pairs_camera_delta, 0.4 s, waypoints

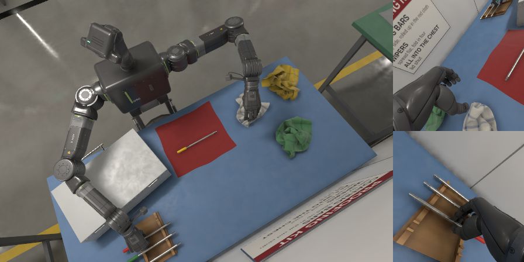R -240 507 1041, 6 38 92, 51 78 -36, 7, tips 15 32 124, 24 53 126, 7 54 126, -10 41 66, -22 39 60. L 239 -95 1080, 6 38 92, -5 -92 39, 60, tips 15 -9 124, 21 -84 126, 4 -85 125, -12 -85 122, -27 -83 111. Base. Camera 2019, -6 -38 -92

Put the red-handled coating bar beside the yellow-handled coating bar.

R: position x=+0 y=+0 z=+0 grip=-7 thumb thumb_x=+1 thumb_y=+17 thumb_z=-5 index index_x=-2 index_y=-8 index_z=-3 middle middle_x=-1 middle_y=-5 middle_z=-3 ring ring_x=+0 ring_y=+0 ring_z=-3 little little_x=+1 little_y=+0 little_z=-3 | L: position x=+0 y=+0 z=+0 grip=-1 thumb thumb_x=+0 thumb_y=+0 thumb_z=+0 index index_x=+0 index_y=+0 index_z=+0 middle middle_x=+0 middle_y=+0 middle_z=+0 ring ring_x=+0 ring_y=+1 ring_z=+0 little little_x=-1 little_y=-4 little_z=-1 | base forward=+0 left=+0 turn_left=+0.0
